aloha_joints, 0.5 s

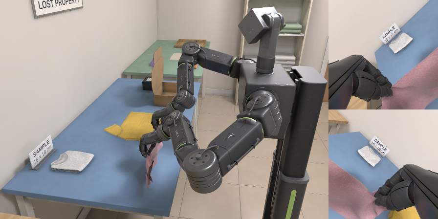R joints 105 23 -121 123 39 -76 117, 486 -36 180, 19 0 -98, 98 -1 19, 0, tips 11 34 105, 18 41 105, 2 42 106, -10 38 102, -23 40 92. L joints 66 55 -80 131 27 -79 78, 488 159 180, 19 0 -98, -98 1 -19, 0, tips 13 -32 106, 18 -43 106, 3 -41 106, -11 -39 102, -23 -40 92. Torso joints 752. Base. Camera 247 1091 821, 16 -89 -42, -98 -17 -1
[1.151, 0.964, -1.389, 2.293, 0.473, -1.385, 1.354, 0.00, 0.013, -0.032, 0.106, 0.018, -0.043, 0.106, 0.003, -0.041, 0.106, -0.011, -0.039, 0.102, -0.023, -0.040, 0.092, 1.835, 0.399, -2.110, 2.150, 0.685, -1.334, 2.035, 0.00, 0.011, 0.034, 0.105, 0.018, 0.041, 0.105, 0.002, 0.042, 0.106, -0.010, 0.038, 0.102, -0.023, 0.040, 0.092, 0.752, 0.000, 0.000, 0.000]

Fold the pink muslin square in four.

[1.104, 0.904, -1.511, 2.270, 0.316, -1.375, 1.462, 0.00, 0.018, -0.074, 0.082, 0.015, -0.020, 0.094, 0.005, -0.030, 0.099, -0.011, -0.039, 0.102, -0.023, -0.041, 0.092, 1.816, 0.371, -2.266, 2.169, 0.561, -1.301, 2.177, 0.00, 0.018, 0.072, 0.082, 0.015, 0.020, 0.094, 0.004, 0.030, 0.099, -0.010, 0.038, 0.102, -0.023, 0.040, 0.092, 0.753, 0.000, 0.000, 0.000]
